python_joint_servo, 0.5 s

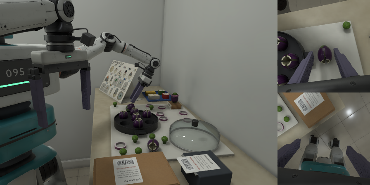R joints 109 5 -75 102 -68 102 -78, 302 41 257, 0 0 -100, 0 -100 0, 128. L joints 23 111 -62 70 122 -95 -2, 115 656 94, -38 -32 -87, -64 77 0, 56. Torso joints 377. Base. Camera 707 -259 455, -49 82 -28, 85 52 2
right.servo_j([1.897, 0.087, -1.301, 1.774, -1.184, 1.781, -1.369])
right.gripper.move(0.128)
left.servo_j([0.408, 1.941, -1.074, 1.222, 2.132, -1.659, -0.041])
left.gripper.move(0.056)
torso.move(0.377)
base.move(0.000, 0.000, 0.000)

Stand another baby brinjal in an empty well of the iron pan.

right.servo_j([1.897, 0.086, -1.302, 1.773, -1.184, 1.781, -1.369])
left.servo_j([0.409, 1.920, -1.095, 1.217, 2.128, -1.630, -0.045])
